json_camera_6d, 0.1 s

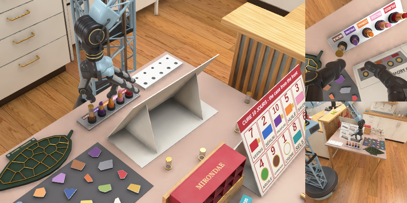R -187 -23 1481, 4 73 68, 96 -21 17, 40, tips 0 -35 177, 30 125 157, 0 28 178, -30 125 157. Base. Camera 1982, 2 -74 -68
{"arm": {"position": [-0.187, -0.023, 1.481], "rotation": [-0.271, -0.652, 0.709, 0.962, -0.213, 0.172], "gripper": 0.040, "thumb": [0.000, -0.035, 0.177], "index": [0.030, 0.125, 0.157], "middle": [0.000, 0.028, 0.178], "ring": [-0.030, 0.125, 0.157]}, "base": [0.000, 0.000, 0.000]}

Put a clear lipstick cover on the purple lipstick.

{"arm": {"position": [-0.136, -0.048, 1.451], "rotation": [-0.340, -0.638, 0.690, 0.939, -0.263, 0.220], "gripper": 0.037, "thumb": [0.000, -0.032, 0.176], "index": [0.030, 0.125, 0.157], "middle": [0.000, 0.028, 0.178], "ring": [-0.030, 0.125, 0.157]}, "base": [0.000, 0.000, 0.000]}
